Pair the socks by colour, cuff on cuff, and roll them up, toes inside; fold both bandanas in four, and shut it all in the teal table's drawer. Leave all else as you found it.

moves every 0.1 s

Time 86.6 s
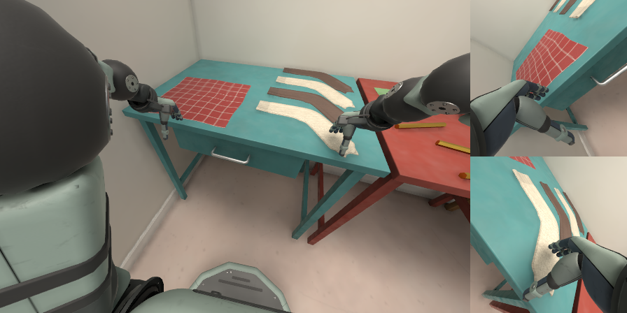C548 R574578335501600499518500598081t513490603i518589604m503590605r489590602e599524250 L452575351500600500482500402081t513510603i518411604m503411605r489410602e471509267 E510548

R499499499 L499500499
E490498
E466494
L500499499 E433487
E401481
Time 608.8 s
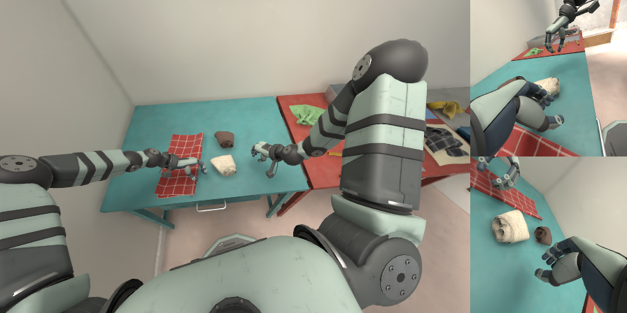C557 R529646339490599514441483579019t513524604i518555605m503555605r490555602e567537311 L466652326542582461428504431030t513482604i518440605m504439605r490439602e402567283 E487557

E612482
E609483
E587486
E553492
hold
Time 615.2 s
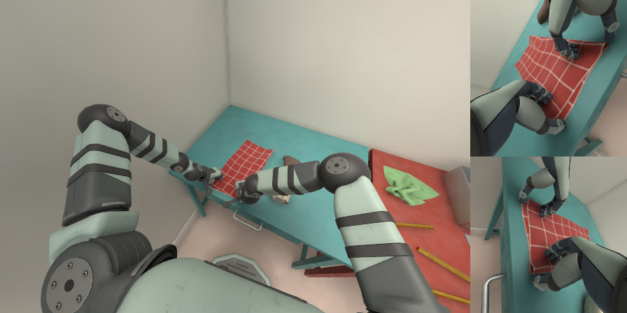C552 R506672325502600492480508598045t513510604i518568605m503567605r490569602e556572292 L476671343495600494435492424044t512489604i518433605m504433605r489432602e425561320 E518552

L500501499499500501500i500498501
L500501499
Lm499498500
R500500499
R500501499
L500500499i500497500
Ri500500501m500501501
L500501499
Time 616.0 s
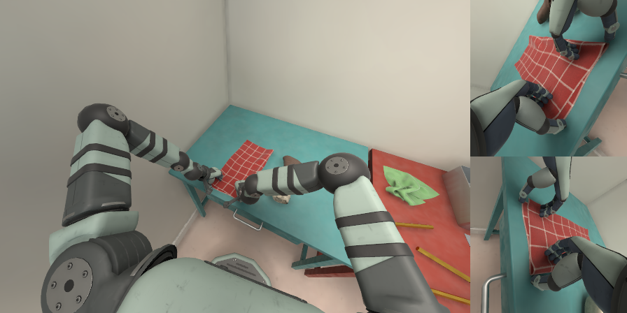C552 R505672325502600492481508598045t513510604i518568605m503567605r490569602e556572293 L476671344495600493435491424045t512490604i517432606m503431605r489432602e425561320 E518552

hold
Lm501500500
R501501499m501502500 L500500499
Li501498499
hold
Ri500501500
Lm500501501
Li499501501
Rm499501500
R501500499i500502499
L500501498i500501500
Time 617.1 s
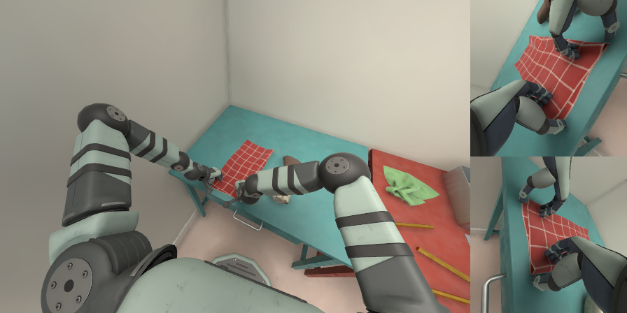C552 R505672325502600492480508598045t513510604i518568605m503569605r490569602e556572292 L476671344494600493435491424046t512490604i517431606m504432606r489432602e425561320 E518552

Li500501500
Ri500500501m500500501
Ri500499501 Li500501500
R500501498
Ri500499500
R501501498
Li500501499
Lm499500499
hold
Li500499500
Ri500500499
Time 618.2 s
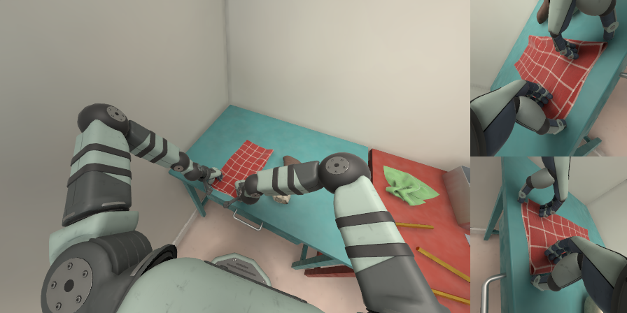C552 R505672325502600492480508598045t513510604i518568605m503568606r490569602e556572292 L476671343494600493435491424045t512490604i517432605m503432605r489432602e425561320 E518552

Li500499501m500500501
Rm500499500
hold
R500500499
Ri500500501 Lm501500500
R501501498
R501501498
hold
Rm500501500 L501500499i500498500
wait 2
R500500497 L499500497i501498500
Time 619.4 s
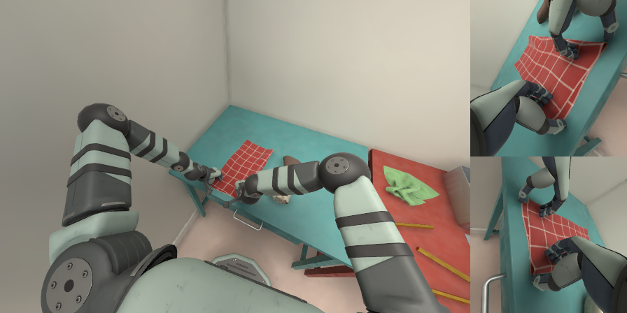C552 R505672325502600492481508598046t513510604i518569606m503568605r490569602e556572292 L476671343494600493435491424045t512490604i517432605m504432605r489432602e425561320 E518552

R498500494 L497500494m500500501
R496501491 L496500491
R495500490i500499499 L495500490
R495500490 L495500490i500501500
R495501491 L495501490
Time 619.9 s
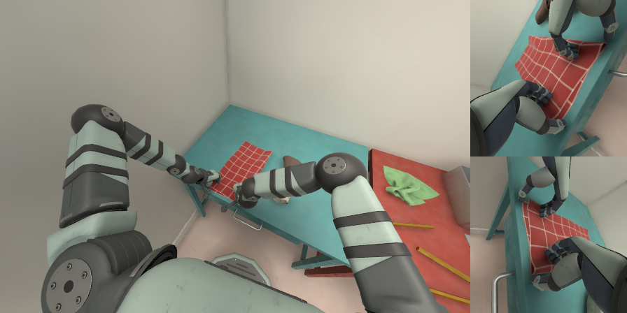C552 R503672321502600492480508598045t513510604i517568605m503569605r490569602e555572292 L474671339494600493435491424046t512490604i518431605m504431606r489432602e422560319 E518552

R496501491m501499500 L495500490i499501500
R496500491i500501501 L495500490m500501500
R495500490 L495501491
R495501490 L495500490
R496501491 L495500490
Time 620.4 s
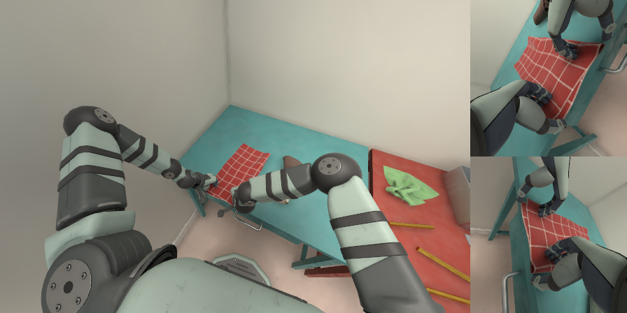C552 R501672318502600492480508598046t513510604i517569605m504568605r490569602e552572292 L471671335494600493435491424045t512490604i517432605m504432606r489432602e419561317 E518552

R496501491 L496500490m499500499
R496501491i501499500 L496500491
R496501490i501498500m499500500 L496500491
R496501490499500500500 L495500491
R496500490 L495500491m501500501
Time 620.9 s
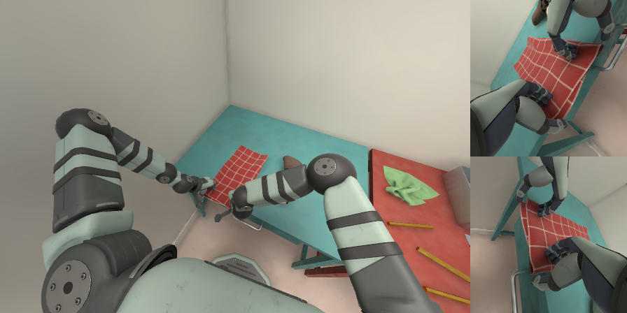C552 R498672313501600492481508598045t513510604i518568605m503568605r490569602e550573293 L468671330494600493435491424046t512490604i517431605m503432605r489432602e416561316 E518552

R497500492 L497500492i501501500
hold
Li501502500
hold
Li500501500
